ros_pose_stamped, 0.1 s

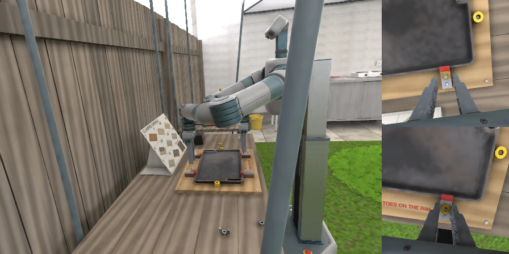R 265 59 856, 0 0 -100, 1 -100 0, 23. L 534 301 889, 0 0 -100, -1 100 0, 34. Base. Camera 299 1376 1372, 20 -94 -27, -98 -18 -8
right_pose: {position: {x: 0.2648, y: 0.0593, z: 0.8561}, orientation: {x: -1.000, y: -0.006, z: 0.001, w: 0.001}}
right_gripper: {position: 0.0226}
left_pose: {position: {x: 0.5341, y: 0.3014, z: 0.8894}, orientation: {x: 0.006, y: -1.000, z: 0.002, w: 0.002}}
left_gripper: {position: 0.0336}
base: {forward: 0.0000, left: 0.0000, turn_left: 0.000}

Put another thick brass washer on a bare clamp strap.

right_pose: {position: {x: 0.2648, y: 0.0591, z: 0.8484}, orientation: {x: -1.000, y: -0.006, z: 0.001, w: 0.001}}
right_gripper: {position: 0.0150}
left_pose: {position: {x: 0.5341, y: 0.3013, z: 0.8894}, orientation: {x: 0.006, y: -1.000, z: 0.002, w: 0.001}}
left_gripper: {position: 0.0341}
base: {forward: 0.0000, left: -0.0001, turn_left: 0.000}
